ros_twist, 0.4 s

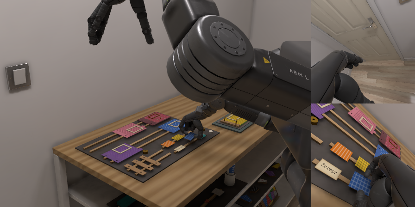R 293 -451 37, 0 -1 -100, 82 -57 0, 18, tips 17 23 107, 17 69 108, 6 43 66, -10 41 59, -21 40 53. L 467 82 531, 0 0 -100, -100 0 0, 96, tips 15 12 123, 21 -106 124, 4 -106 125, -13 -107 122, -28 -104 102. Base. Camera 331 787 646, 8 -93 -35, -100 -9 0

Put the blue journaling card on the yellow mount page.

right_twist: {linear: {x: -0.012, y: -0.014, z: 0.012}, angular: {x: 0.00, y: 0.00, z: 0.00}}
right_gripper: {position: 0.003}
right_thumb: {thumb_x: 0.000, thumb_y: 0.000, thumb_z: 0.000}
right_index: {index_x: 0.000, index_y: 0.000, index_z: 0.000}
right_middle: {middle_x: 0.000, middle_y: 0.001, middle_z: -0.002}
right_ring: {ring_x: 0.000, ring_y: 0.000, ring_z: 0.000}
right_little: {little_x: -0.001, little_y: 0.003, little_z: -0.001}
left_twist: {linear: {x: 0.000, y: 0.000, z: 0.000}, angular: {x: 0.00, y: 0.00, z: 0.00}}
left_gripper: {position: 0.096}
left_thumb: {thumb_x: 0.000, thumb_y: 0.000, thumb_z: 0.000}
left_index: {index_x: 0.000, index_y: 0.000, index_z: 0.000}
left_middle: {middle_x: 0.000, middle_y: 0.000, middle_z: 0.000}
left_ring: {ring_x: 0.000, ring_y: 0.000, ring_z: 0.000}
left_little: {little_x: 0.000, little_y: 0.000, little_z: 0.000}
cmd_vel: {linear: {x: 0.000, y: 0.000}, angular: {z: 0.000}}
